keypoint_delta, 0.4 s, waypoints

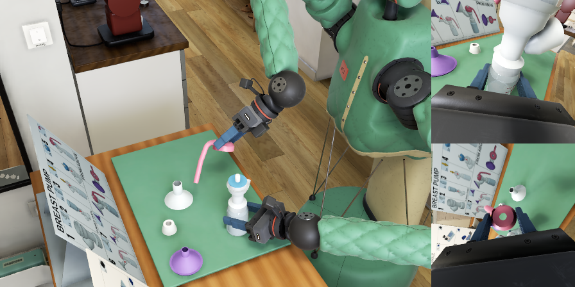R 3 816 994, -72 69 -10, 40 52 75, 53. L 27 977 903, -79 27 55, 57 1 82, 54. Camera 1041, -1 64 77, 100 2 0

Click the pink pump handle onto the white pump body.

R517488441548537474470473485 L500501500495500492506500508
